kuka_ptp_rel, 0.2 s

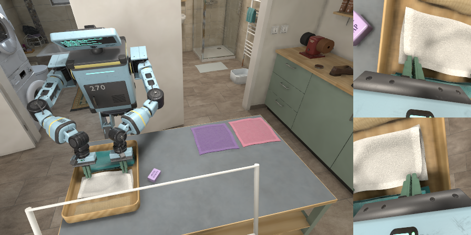R joints 94 15 -97 67 -112 67 -123, 619 -93 41, 29 -1 -96, 1 -100 1, 3. L joints 89 15 -88 66 63 -71 54, 621 95 38, 29 0 -96, 0 -100 0, 5. Torso joints 483. Base. Camera 1370 285 910, -79 11 -60, 17 98 -4

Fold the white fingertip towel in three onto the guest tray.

R: PTP_REL {A1 -0.32, A2 -0.04, A3 -0.16, A4 -0.12, A5 -0.22, A6 -0.33, A7 0.09}
R: GRIP(0.0)
L: PTP_REL {A1 -0.28, A2 -0.07, A3 -0.08, A4 -0.07, A5 -0.21, A6 0.22, A7 0.12}
L: GRIP(6.4)
